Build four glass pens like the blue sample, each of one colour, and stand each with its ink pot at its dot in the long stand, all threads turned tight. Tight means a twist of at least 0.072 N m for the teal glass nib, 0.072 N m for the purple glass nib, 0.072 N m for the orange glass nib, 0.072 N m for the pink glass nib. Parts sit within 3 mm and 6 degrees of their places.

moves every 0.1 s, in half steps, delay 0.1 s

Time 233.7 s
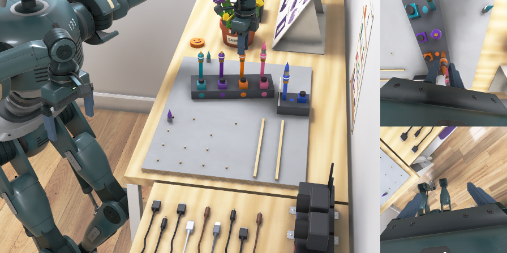C536 R431719552500600500440500420110e364675522 L543751700500600500540500592025e482707743

L500500500500412500500
L500500500501392499500
L500500500501390499500
L500500500500390500500
L500500500500390500500
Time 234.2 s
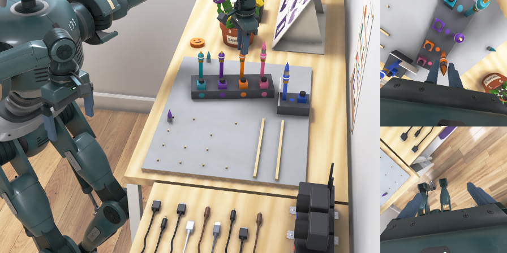C536 R431719551500600500440500420110e364675522 L543751700500600500459500591022e482707743

L500500500501388499500
L500500500501390499500
L500500500500390500500
L500500500500388500500
L500500500501390499500
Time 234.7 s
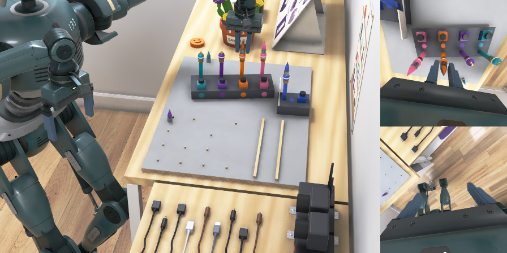C536 R431719552500600500440500420110e364675522 L543751700500600500401500512022e482707743

L500500500501388499500
L500500500500388500500
L500500500500388500500
L500500500503390500500
L500500500503388500500
